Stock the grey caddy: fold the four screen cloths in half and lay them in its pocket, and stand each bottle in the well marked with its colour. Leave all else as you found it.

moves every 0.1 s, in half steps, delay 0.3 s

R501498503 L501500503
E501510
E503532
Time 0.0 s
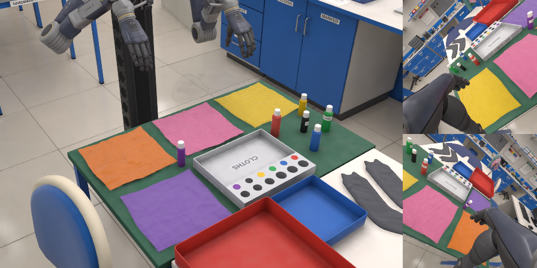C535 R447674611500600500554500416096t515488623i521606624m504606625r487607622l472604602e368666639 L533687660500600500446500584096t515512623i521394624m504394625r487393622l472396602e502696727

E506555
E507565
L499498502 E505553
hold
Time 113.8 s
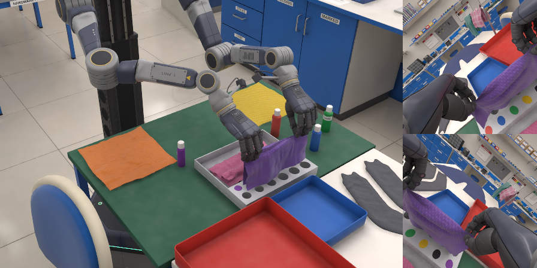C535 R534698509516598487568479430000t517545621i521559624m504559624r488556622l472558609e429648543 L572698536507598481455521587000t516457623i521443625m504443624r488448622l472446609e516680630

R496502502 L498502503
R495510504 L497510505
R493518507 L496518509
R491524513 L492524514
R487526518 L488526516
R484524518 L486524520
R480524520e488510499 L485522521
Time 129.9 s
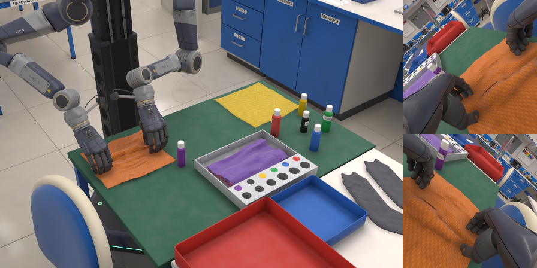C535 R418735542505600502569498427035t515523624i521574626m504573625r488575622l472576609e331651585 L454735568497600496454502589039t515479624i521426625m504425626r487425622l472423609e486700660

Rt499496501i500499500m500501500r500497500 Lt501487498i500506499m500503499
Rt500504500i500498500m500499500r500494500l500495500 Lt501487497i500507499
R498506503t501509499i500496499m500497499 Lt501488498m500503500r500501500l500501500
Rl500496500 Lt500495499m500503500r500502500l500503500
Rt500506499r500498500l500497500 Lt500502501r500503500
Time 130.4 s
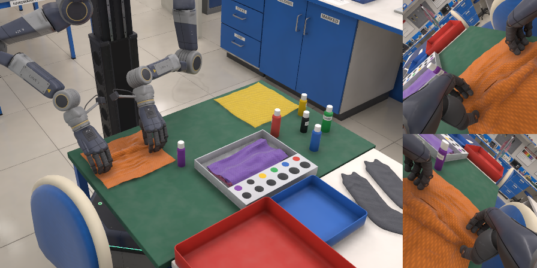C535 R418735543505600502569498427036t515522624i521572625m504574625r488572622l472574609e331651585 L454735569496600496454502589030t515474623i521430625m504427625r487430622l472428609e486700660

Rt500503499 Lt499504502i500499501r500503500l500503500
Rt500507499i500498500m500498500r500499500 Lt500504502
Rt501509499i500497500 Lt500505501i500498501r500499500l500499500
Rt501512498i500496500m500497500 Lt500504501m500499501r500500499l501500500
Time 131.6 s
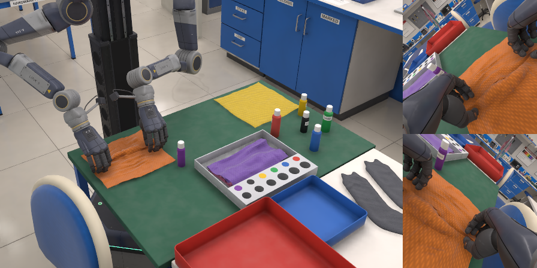C535 R418735542505600502569498427009t516540621i521561623m504566624r488563622l472565610e331651585 L454735568497600496454502589023t515470624i521434625m504430625r487436621l472434609e486700660

Rt500503499i500498500 Li500503500m500504500
Rt501505499i500497500m500495500r500499500l500498500 Lt500498500m500504500r500502500l500502500
Rt500505499i500497500r500498500
Lt500499500i500501500m500505499
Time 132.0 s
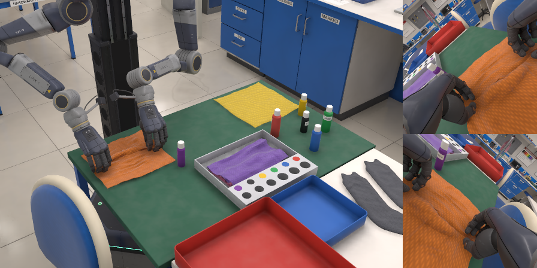C535 R418735542505600501569497427009t516539622i521560624m504566624r488561622l472563610e331651585 L454735568497600496454502589007t516458620i521441624m504431625r487437621l473435609e486700660

Rt500503499i500498499m500494499r500498500l500498500 Lt500498500i500502500m500505499r500502500l500502500
Ri500497499r500498500 Lm500505499
Rl500498500
Lt500498499i500502499m500505499r500501500l500501500
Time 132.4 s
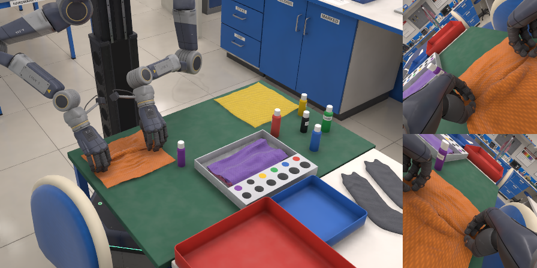C535 R418735542505600501569497427003t516543621i521558624m504564625r488559622l472561610e331651586 L454735568497600495454503589004t517457621i521442624m504432625r487439621l472437609e486700660

Rt500503499m501496499 Lr500501500l500501500
hold
Rr500499500 Lm500504500r500501500l500501500
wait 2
R498490503 L500492507
R499478504 L500480507t500499500i500501500
R504476501t500495501i500503501m499504501r499506501l500505501 L502474501t499508503i500494502m500495501r500493501l499493501
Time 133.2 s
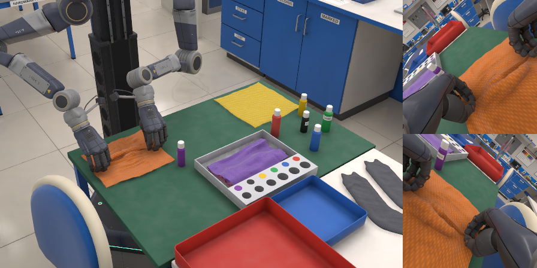C535 R418735542505600501569497427001t516543621i521558624m505561624r488557622l472559610e331651586 L454735568497600496454503589001t516455620i521444623m504435625r488441621l472439609e486700660

R507482497t499480504i500515502m499515502r500513501l499514501 L504480498t499525505i500481503m500484502r500485501l499483502
R507488497t499470504i500522502m500517502r500523500l499520500 L503490500t499536504i500476502m500476501r500474500l500475500
R503496500t499475502i500519501m500515501l501517499 Lt499530501i500477500
R500506503m500510500r500512499l501512499 L499504502i500486499r500486499l502491498
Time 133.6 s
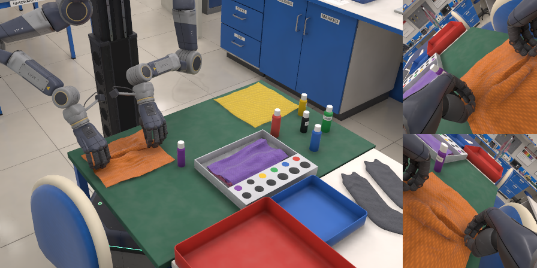C535 R418732542505600502569498427004t516541621i521559624m504561624r487560622l472562610e330648584 L454731569497600496454502589007t516459622i521440625m504435625r487438622l472435610e486700659

R499512504 L500512503t500506499l501495499
R500514503 L500516503m500499500
R500514503 L500516503
R500514503 L500514503
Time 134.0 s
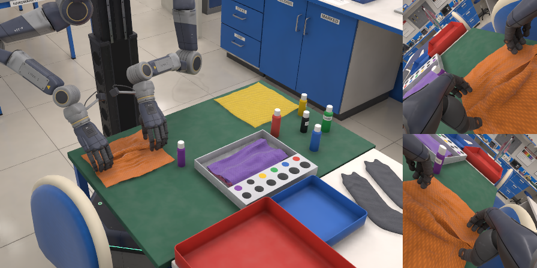C535 R419732542505600502569498427052t515514624i521581626m504580626r487581622l472583610e331649584 L455732568496600496454502589064t515493624i521414625m504413626r487413622l473414610e486700659

R499510502 L500510503
R500504500
L500504503
hold
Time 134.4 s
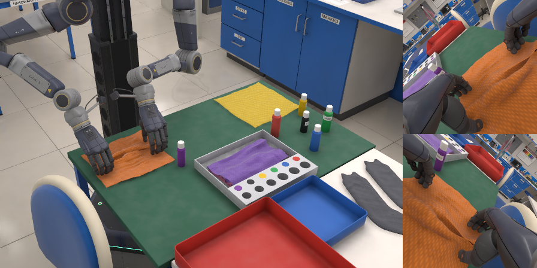C535 R419735542505600502569498427054t515512624i521581626m504581625r487582622l472584610e331651584 L455735568496600496454502589066t515494624i521413625m504413625r487412622l472411609e486700660

R499504502
Rt500502500r500496500l500498500 Lt500498500i500501500r500504500l500503500
Rt500508500i500497500m500498500r500494500l500494500 Lt500493500i500504500m500502500r500506500l500506500
Rt501513499i500494499m500497499 Lt501487500i500506500m500503500r500506500
Rt501517498i500492499m500496499 Lt501484499i500507500m500504499l500503500
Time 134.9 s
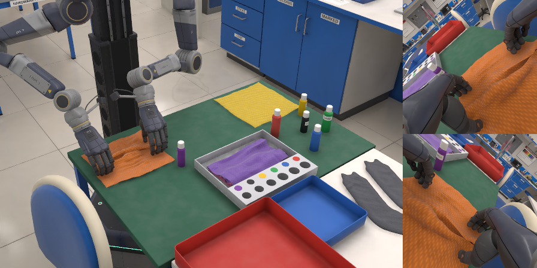C535 R419735542505600502569498427054t515512624i521581626m504581625r487582622l472584610e331651584 L455735568496600496454502589066t515494624i521413625m504413625r487412622l473411609e486700660

Rm500495499r500498500l500498499 Lt501484499i500506500m500505499r500503500l500502500
Rt501515498i500495500m500496500r500497500l500497500 Lt501486499i500505500m500506500r500504500l500504500
R504502498t500497501i500502501m500498501r500499500l501500500 Lt500503500i500498500m500502500r500499500l500499500
Rt500499501i500499500m500500501r500496500l500496500 Li500497500m500501501r500498500
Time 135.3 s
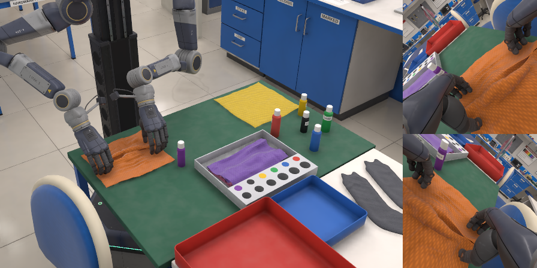C535 R418735542504600502568499427040t515521624i521573625m504577624r487576622l472578609e331651584 L454735569496600496454502589051t515485624i521421625m504417625r487419622l473417609e486700660

Rt500504499i500496499m500498500r500495500l500494500 Lt500506500
Rt500503500i500496499m500499500 Lt500505501
Rt500501500r500497500 Lm500498500
hold
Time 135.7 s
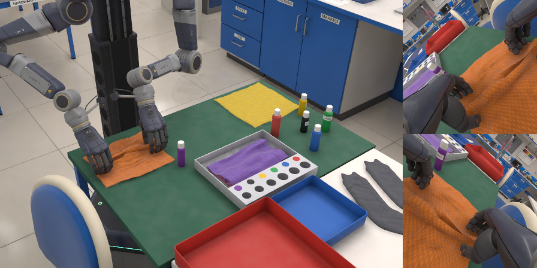C535 R419735542505600502569498427035t515524624i521573625m504575625r487572622l472575609e331651584 L454735568496600496454502589051t515486624i521420625m504420625r487419622l472417609e486700660

R502498501r500499500 L500500503
hold
R500500503l500499500 Lt499504500
Rr500499500 Lm500501500
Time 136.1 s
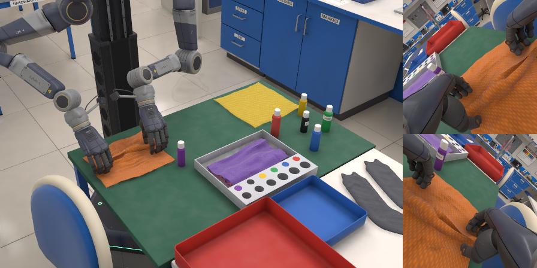C535 R419735542505600502569498427032t515525624i521569624m504575625r488568622l472571609e331651584 L455735568496600496454502589053t515486625i521419625m504419625r487419622l473416609e486700660

hold
hold
R500502503t500501500 L500504503t500500499i500501500r500504500l500504500
Rt500506499i500497500m500498500 L500506503t500494499i500503500m500501500r500506500l500506500
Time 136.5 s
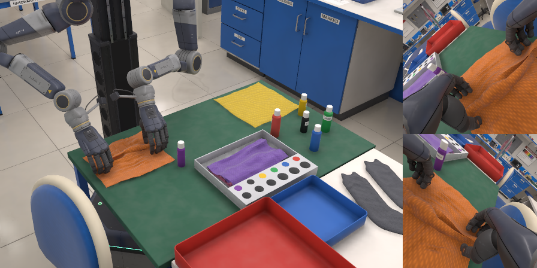C535 R419735542505600502569498427032t515525624i521569624m504574625r488567622l472570609e331651584 L455735568496600496454502589054t515488625i521419625m504419625r487419622l473416609e486700660

R499504502t501511498i500494500m500497500 L500506503t500497500m500503500r500503500l500502500
Rt501512497i500494499m500496499 Lt500496500m500501500r500503500l500503500
R500502500t501510498i500495499m500495499r500499500l500498500 Lt501490500i500504500m500503500r500503500l500503500
Rt500506499i500496500r500497500l500497500 Lt501484498i500507499m500504499
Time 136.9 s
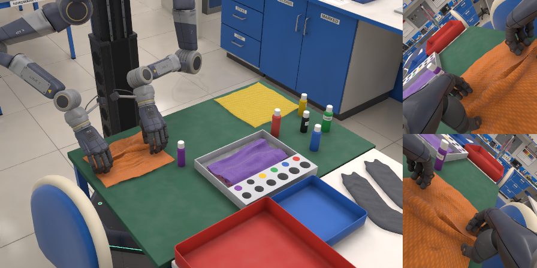C535 R419735542505600502569498427026t515529623i521567625m504574625r488567622l472570609e331651584 L454735568496600496454502589052t515488624i521422625m504419625r487423622l472421609e486700660

Ri500497500m500496500 Lt501483498m500505499l500502500
Rm500496500r500497500l501497500 Lt501483498i500505499m500505499r500502500l500502500
R500502503t500502500i499497500m500495500r500497500l501497500 Lt501486498i500504500m500505500r500504500l500504500
Li500504500m500504500r500504500l500504500
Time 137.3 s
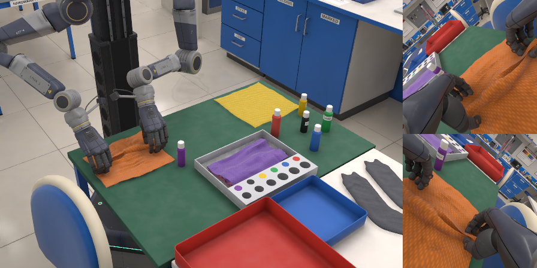C535 R419735542505600502569498427011t516539621i521561624m504570624r488565622l472567610e331651584 L454735569496600497454501589041t515482624i521428624m504423624r487426622l472424609e486700660

Rt500503499i500497499m500495499r500498500l500498500 Lt501490498i500504500m500504500r500504500l500504500
Rt500503499i500497499m500495499r500498500l500498500 Lt500496500m500504500r500504500l500504500
Rt500502500i500498500m500496500r500498500l500498500 Lt500501501m500503501r500504500l500504500
Rt500500501i500499500 Lt500504502i500500501r500503500l500503500
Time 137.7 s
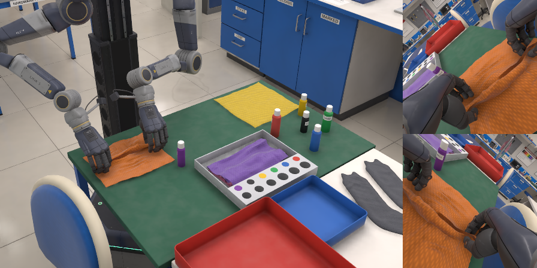C535 R419735542505600502569498427007t516541621i520558624m504568624r488562622l473564609e331652584 L454735568496600496454502589023t516469622i521433624m504428624r488430622l472428609e486700660

Rt500499501r500498500l500498500 Lr500503500l500503500
Rt500503499i500497499m500495499 Lt500503501r500501500l500501500
Rt500504498r500498500l500498500 Lt499505501i500498500m500501500r500498500l500498500
L499506504t499507501i500496500m499500500r500494500l500494500
Rt500503499 Li500496500m500499500r500494500l500494500
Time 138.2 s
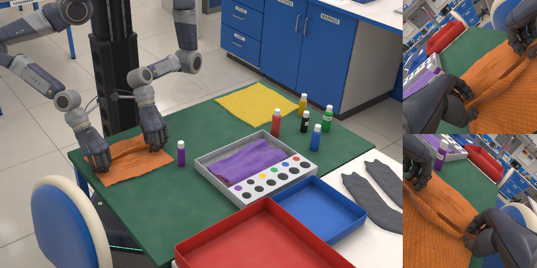C535 R419735542505600501569498427006t516541622i521557624m504566625r488559622l473561609e331652584 L455735568497600496454502589023t516470623i521434625m504430625r488435622l472433609e486700660

Lt499508501m500499501
Lt500510501
Rt500504499i500497499 Lt500506501i500501500m500501501r500501500l500501500
Lt500500501m500500501r500505500l500505500
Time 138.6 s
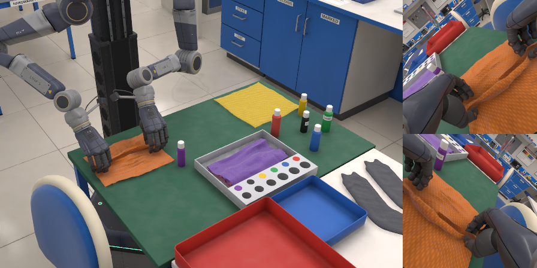C535 R419735542505600502569498427004t516542621i521557624m504564624r488558622l473560609e331652585 L455735568497600496454502589026t515471623i521430625m504430625r487429622l472427609e486700660

Rt500505499m501497500 Lt500493499i500504499m500501500
Ri500496499 Lt501488498i500506499m500502500
Rr500499500l500499500 Lt501487497i500506499m500503499r500502500l501502500
R500504503t500505498m500496500 Lm500504499
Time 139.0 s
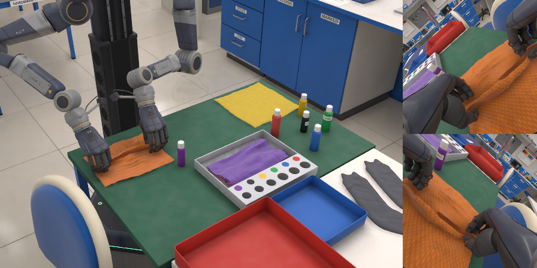C535 R419735542505600502569498427004t516542622i521557624m504564624r488558622l473560609e331652584 L455735568497600496454502589027t515473624i521431625m504429625r487433622l472431609e486700660

Rt500504499r500499500l500499500 Lt500495499i500503500m500505500r500502500l500502500
Rt500503499r500499500 Lm500505500r500502500l500502500
Rt500502500i500497500r500499500l500499500 Lt500498500i500502500r500502500l500502500
Rt500501500m500498500r500499500 Lt500497499i500502499m500506499r500503500l500503500
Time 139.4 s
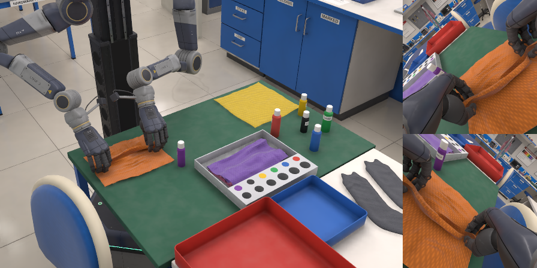C535 R419735542505600501569498427003t516542622i521557624m504563624r488557622l472559609e332652584 L455735568497600495454503589011t516460621i521438624m504430624r488435622l473433609e486700660

Rt500499500i500498500r500499500l500499500 Li500502499
Rt500498500r500499500l500499500 Lm500506499
Rt500497501i500499500r500499500
Ri499500500 Li500501500
Rt500497501i500501500
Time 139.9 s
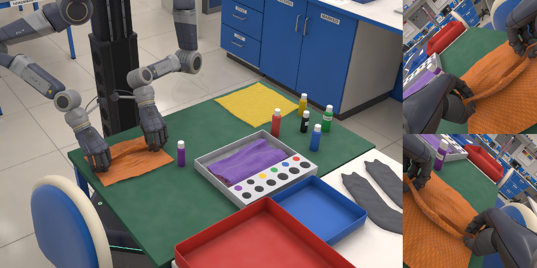C535 R419735541505600501569497427004t516541623i521556625m504563625r488556622l472558609e332652584 L455735568497600495454503589007t516457621i521440623m504432625r488438622l472436609e486700660

Rm500499501
Li500502500r500501500l500501500
Lm500506499
Rt499497501 Lt500498500
Rt500499500m500499500
Rt500504499i500497500m500498500
R497504505t501509497i499495498m500496499 L500504507t500497499i500502499m500506499r500501500l500501500
Rt501511496i499494498 Li500503499
R498502503l500499500
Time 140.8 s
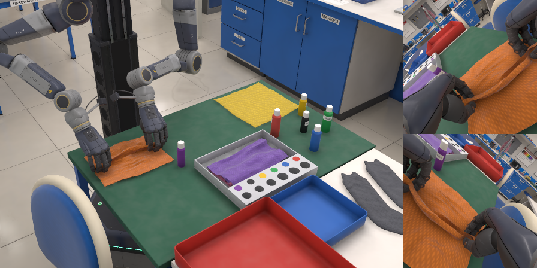C535 R419735542505600501569497427006t516538623i521557625m504563625r488555622l472557609e332652585 L455735568497600495454503589006t516457621i521440624m504433625r488439622l472438609e486700660

R498500503 L499500504r500501500
R499496504m500496499 L499496504
R499488504 L500490503m500503500l500501500
R500482503r500499500 L502484501t500497499
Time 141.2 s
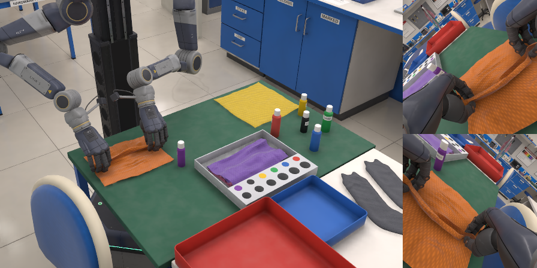C535 R419735542505600502569498427002t515541622i520556625m504561625r488555622l472557609e331651584 L455735568497600496454502589003t516457621i521441624m504437624r488440622l472438609e486700660

R502480501i500494498 L502478501r500501500
R502478501 L500476500i500503500m500501500
R500472503t501509497 L499472502t500497499l500501500
R500468503 L500468503t500496499r500501500
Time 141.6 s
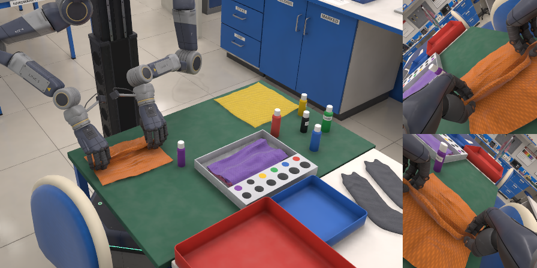C535 R419732542505600502569498427002t516541622i520556625m504559624r488554622l472556609e331649584 L455732568497600496454502589001t516456621i521441624m504439624r488441622l472439609e486700659

R500464503 L500464503i500504499m500502500
R500464503 L500466503r500501500l501501500
R502478504 L500478503t500495499r500501500
Lm500502499r500501500l500501500
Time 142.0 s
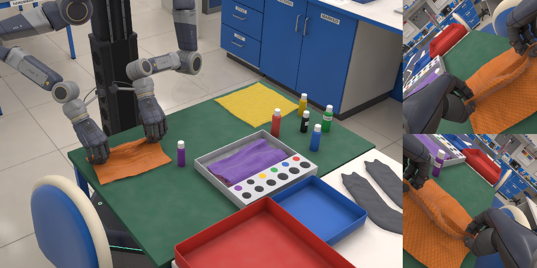C535 R419725542505600502568498427001t516541623i521556625m504559624r488554622l472556609e330644583 L455725568497600496454502589001t516456621i521442624m504439624r488442622l472440609e486699657

Li499505498r500501500l500501500
Lt500494498m500503499r500501500l500502500
Lr500501500
hold
